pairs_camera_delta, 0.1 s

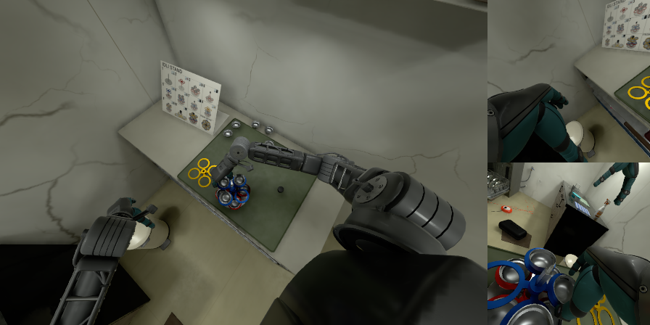R -99 93 775, -1 46 89, -86 45 -25, 41, tips 15 8 124, 15 85 126, 7 44 73, -10 40 65. L -346 172 548, 0 45 89, 76 57 -29, 96, tips 15 12 123, 21 -106 124, 4 -106 125, -13 -107 122. Base. Camera 1673, 0 -45 -89

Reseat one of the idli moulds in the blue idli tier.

R: position x=+0 y=-1 z=-2 grip=+1 thumb thumb_x=-1 thumb_y=+0 thumb_z=+0 index index_x=+0 index_y=+1 index_z=+0 middle middle_x=+0 middle_y=+0 middle_z=+0 ring ring_x=+0 ring_y=+0 ring_z=+0 | base forward=+0 left=+0 turn_left=+0.0
